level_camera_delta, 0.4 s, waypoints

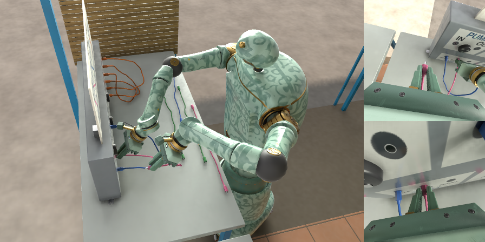R -232 1071 842, -62 77 -16, -25 0 97, 13. L -73 924 679, -62 77 -15, -24 0 97, 13. Base. Camera 1157, 2 71 70, 100 -3 0

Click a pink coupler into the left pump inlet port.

R508490502500500500515 L501500500500500500493 B500500500
